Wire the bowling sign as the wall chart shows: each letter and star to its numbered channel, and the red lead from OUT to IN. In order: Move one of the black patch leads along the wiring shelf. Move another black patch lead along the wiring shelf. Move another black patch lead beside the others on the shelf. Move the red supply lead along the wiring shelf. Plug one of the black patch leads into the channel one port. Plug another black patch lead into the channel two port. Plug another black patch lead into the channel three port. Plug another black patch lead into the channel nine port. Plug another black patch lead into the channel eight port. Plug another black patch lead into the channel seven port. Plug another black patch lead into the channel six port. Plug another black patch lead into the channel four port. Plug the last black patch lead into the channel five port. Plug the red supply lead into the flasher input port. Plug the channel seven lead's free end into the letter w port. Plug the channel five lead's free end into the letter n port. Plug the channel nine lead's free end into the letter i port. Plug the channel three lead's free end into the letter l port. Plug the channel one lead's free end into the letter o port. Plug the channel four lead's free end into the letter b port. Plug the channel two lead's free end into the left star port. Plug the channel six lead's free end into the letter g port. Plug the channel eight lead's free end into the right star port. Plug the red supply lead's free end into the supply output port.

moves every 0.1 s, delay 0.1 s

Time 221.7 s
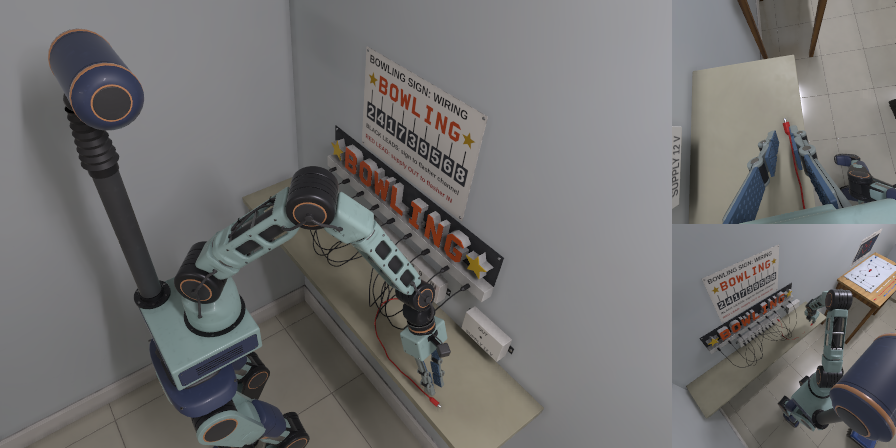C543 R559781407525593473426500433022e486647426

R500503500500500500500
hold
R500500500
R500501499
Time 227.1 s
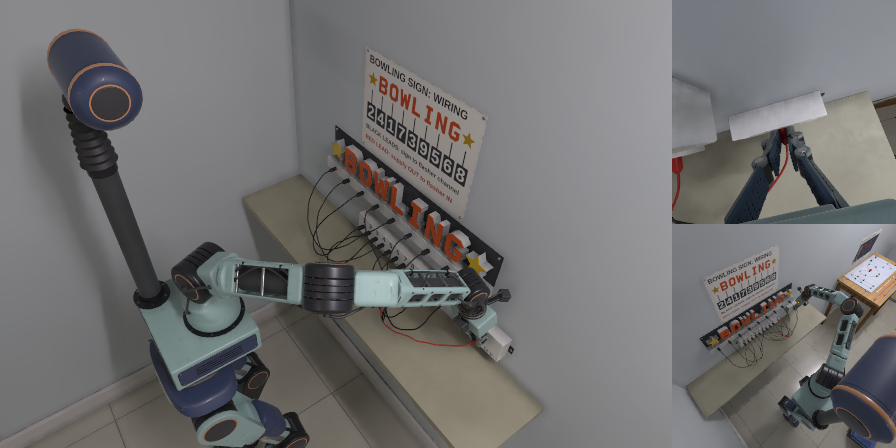C543 R590772436529594518555499417013e494673395

R501500501
hold
R499498502
R497489500
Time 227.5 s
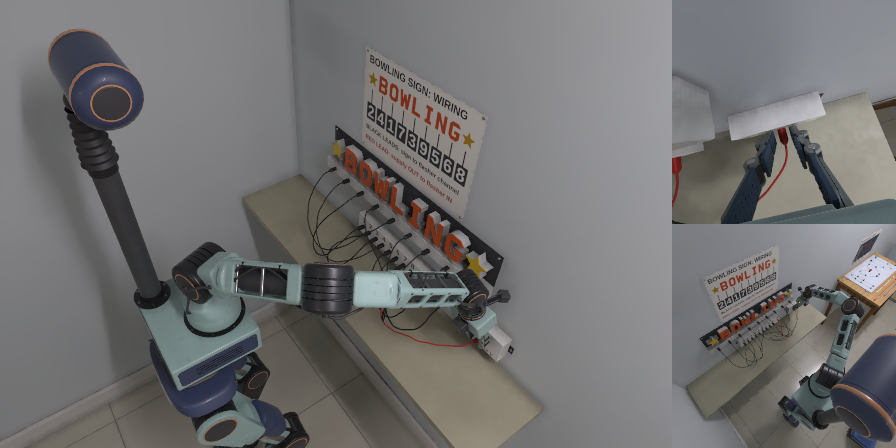C543 R590772435530594519555499417037e493673394

R494477496
R487466489500500501500e482481491
R480458484e475476488
R472453481499500502500e468470488
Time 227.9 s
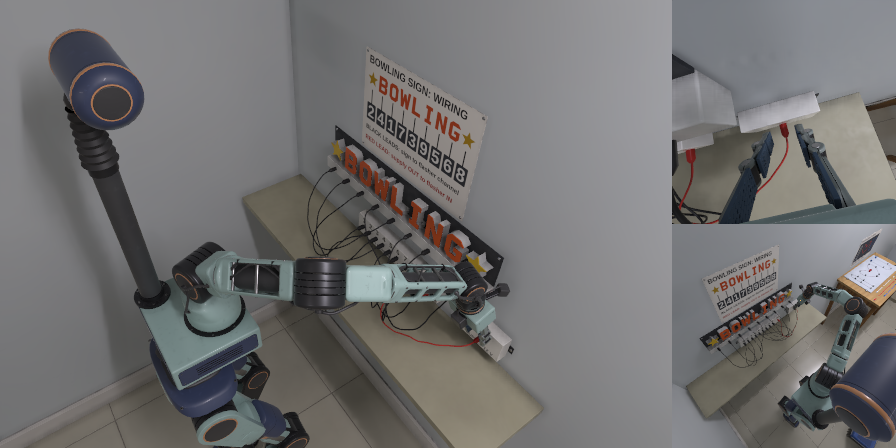C543 R587763434530593519555499417040e489667392

R464450482
R456451489499499503500
R451455496499499504500
R449458504498499504500
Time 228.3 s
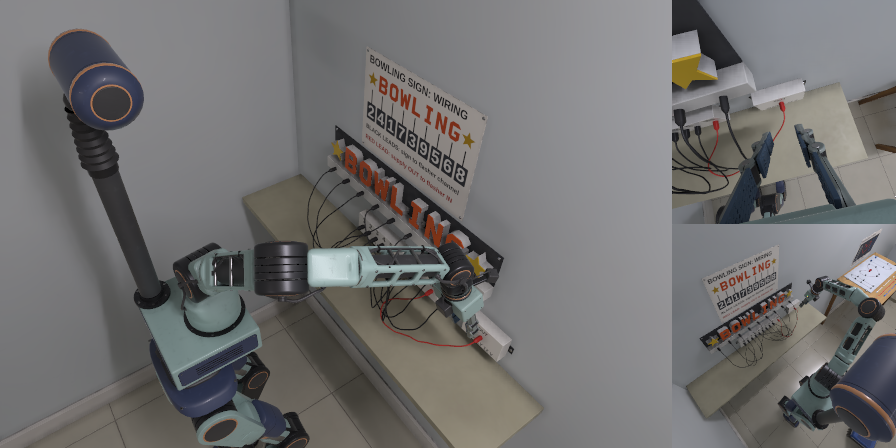C543 R572742426528594517555499417040e472652388

R446461510498499504500e453467511
R445463515499499504500
R447465516499499503500
R453470516499499503500
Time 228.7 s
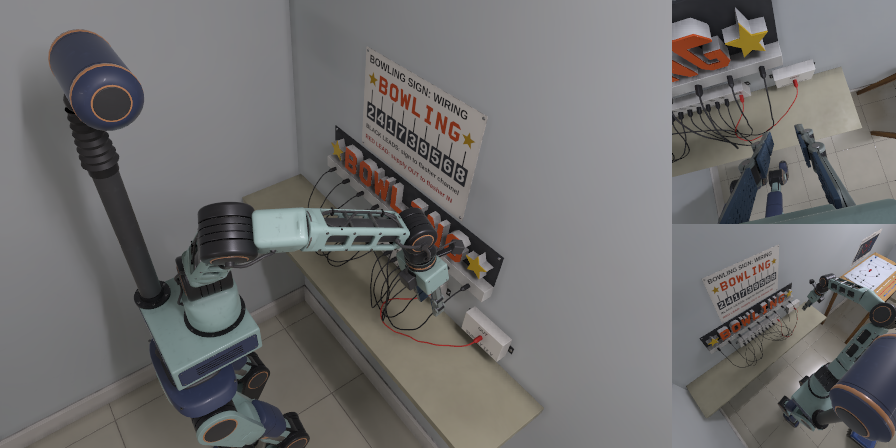C543 R549725430525596515556499417040e451636394

R461476513e466486514
R471481509500500503500
R480486505
R489492503
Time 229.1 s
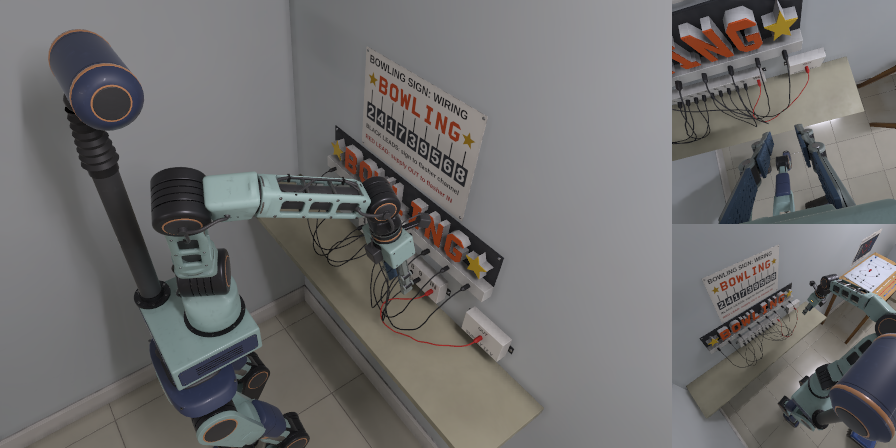C543 R531713436522597513556498417040e432628402

hold
hold
hold
hold
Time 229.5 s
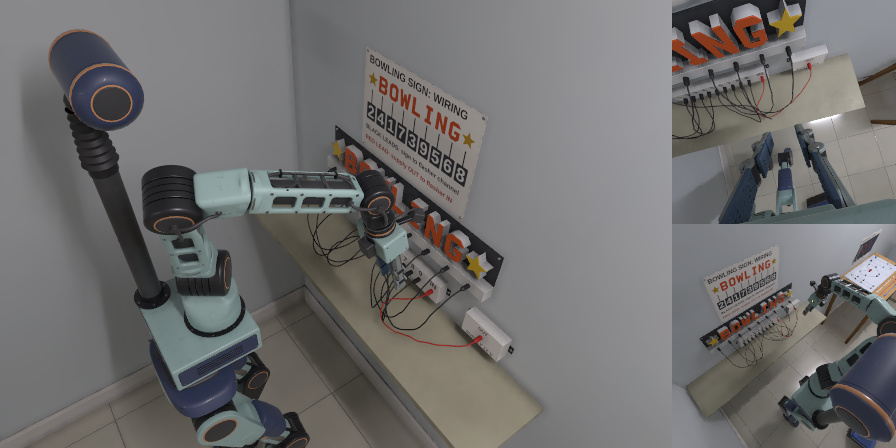C543 R529712437521597514556499417040e431628401

hold
hold
hold
hold
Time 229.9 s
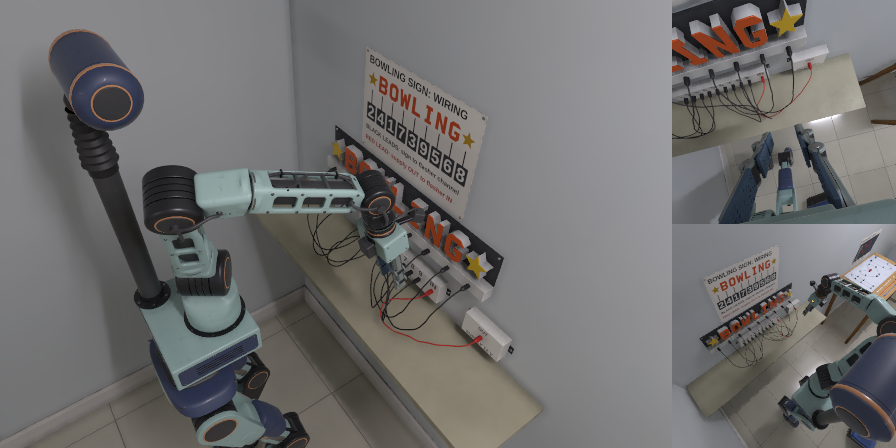C543 R529712437521597514556499417040e431628401

hold
hold
hold
